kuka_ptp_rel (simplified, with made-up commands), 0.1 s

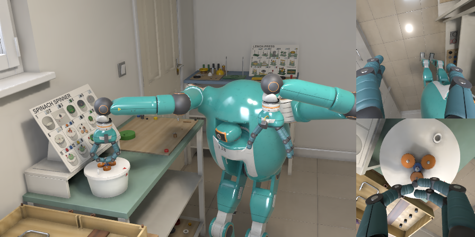R joints 126 2 109 72 79 90 -9, 594 -343 142, 3 -8 -100, -78 62 -7, 2, tips 0 -12 130, 12 11 131, -12 4 129. L joints 109 86 -57 117 -64 105 -28, 390 260 234, 0 0 -100, 0 -100 0, 126, tips 0 75 145, 12 -74 147, -12 -74 147. Torso joints 433. Base. Camera 1535 647 775, -78 -52 -33, -54 84 -5

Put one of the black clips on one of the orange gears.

R: PTP_REL {A1 -0.16, A2 -0.22, A3 0.10, A4 0.29, A5 0.17, A6 -0.23, A7 -0.09}
R: GRIP(0.0)
